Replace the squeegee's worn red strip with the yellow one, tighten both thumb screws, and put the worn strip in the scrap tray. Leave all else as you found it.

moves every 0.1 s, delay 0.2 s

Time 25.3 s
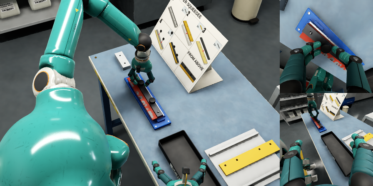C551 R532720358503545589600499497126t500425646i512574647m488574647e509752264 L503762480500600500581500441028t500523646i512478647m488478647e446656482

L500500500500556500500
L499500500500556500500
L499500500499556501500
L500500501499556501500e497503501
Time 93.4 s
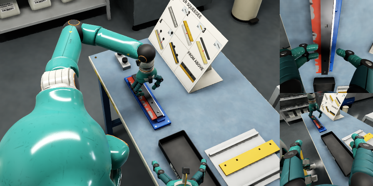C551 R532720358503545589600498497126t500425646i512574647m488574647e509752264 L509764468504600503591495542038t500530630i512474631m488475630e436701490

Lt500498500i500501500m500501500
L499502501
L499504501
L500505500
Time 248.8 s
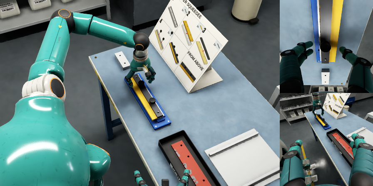C551 R518720350504545589600498496126t500425646i512574647m488574647e495752255 L502763481501600499408500460070t500544645i512457647m488456647e430683483

L500486500
L500480500
L500475500
L500474501504500497500
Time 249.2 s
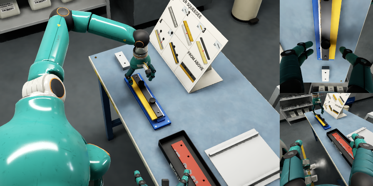C551 R518720350504545589600498496126t500425646i512574647m488574647e495752255 L502757481501600499408501460070t500544645i512457647m488457647e429680483

L499476502510500492500
L498477504513500489500
L498477506514500488500
L498479509515500488500
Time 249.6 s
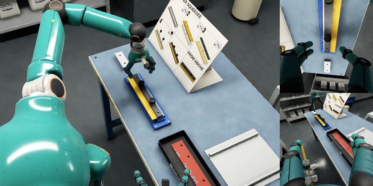C551 R518720350504545589600498496126t500425646i512574647m488574647e495752255 L502746483511599512409515461070t500544645i512457647m488457647e423670481

L498480512515500488500
L497482515515500488500
L497483516515500488500
L498484518515500488500
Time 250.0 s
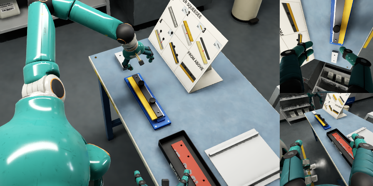C551 R518720350504545589600499496126t500425646i512574647m488574647e495752255 L501737488529590534414540467070t500544645i512457647m488457647e416656476

L498486519514500488500
L498488517513500489500
L498490514511500491500
L499493511509500493500
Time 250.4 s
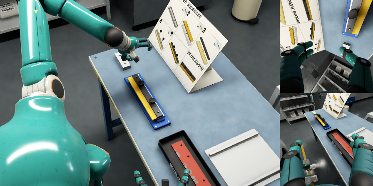C551 R518720350504545589600499496126t500425646i512574647m488574647e495752255 L501730497543574552423560478070t500544645i512457647m488457647e412648471

L499495508506500495500
L499497504503500497500
L500498501502500499500
hold
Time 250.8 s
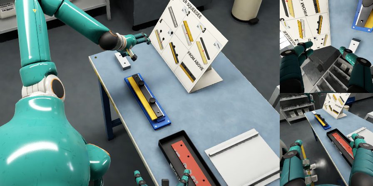C551 R518720350504545589600499496126t500425646i512574647m488574647e495752255 L500728500549565559429568484070t500544645i512457647m488457647e411647470

hold
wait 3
L500501501
hold
hold
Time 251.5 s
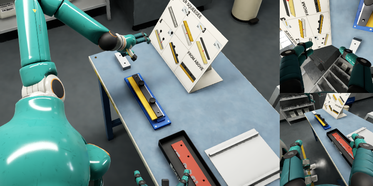C551 R518720350504545589600498496126t500425646i512574647m488574647e495752255 L500728500549564560429568485070t500544645i512457647m488457647e411647470

hold
hold
hold
hold
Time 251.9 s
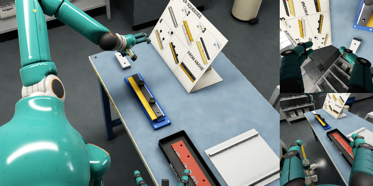C551 R518720350504545589600498496126t500425646i512574647m488574647e495752255 L500728501549564560429568485070t500544645i512457647m488457647e411647470

hold
hold
hold
hold
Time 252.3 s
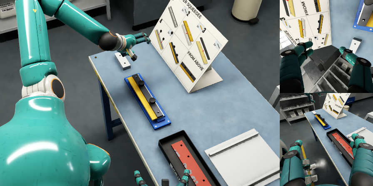C551 R518720350504545589600498496126t500425646i512574647m488574647e495752255 L500728501548564560429568485070t500544645i512457647m488457647e411647470

done
